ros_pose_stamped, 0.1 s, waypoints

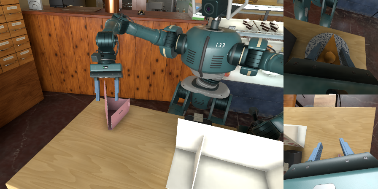R 631 -210 229, 41 30 -86, 51 -86 -5, 56. L 343 273 55, -69 -15 -70, -22 98 0, 62. Base. Camera 1091 188 602, -75 -42 -51, -50 86 4
right_pose: {position: {x: 0.6312, y: -0.2101, z: 0.2294}, orientation: {x: -0.932, y: -0.250, z: -0.247, w: 0.095}}
right_gripper: {position: 0.0564}
left_pose: {position: {x: 0.3431, y: 0.2728, z: 0.0548}, orientation: {x: 0.100, y: -0.918, z: 0.043, w: 0.382}}
left_gripper: {position: 0.0618}
base: {forward: 0.0000, left: 0.0000, turn_left: 0.000}

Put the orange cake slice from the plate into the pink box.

right_pose: {position: {x: 0.6312, y: -0.2098, z: 0.2296}, orientation: {x: -0.932, y: -0.247, z: -0.248, w: 0.099}}
left_pose: {position: {x: 0.3435, y: 0.2730, z: 0.0557}, orientation: {x: 0.100, y: -0.919, z: 0.044, w: 0.380}}
left_gripper: {position: 0.0588}
base: {forward: 0.0000, left: -0.0005, turn_left: 0.000}
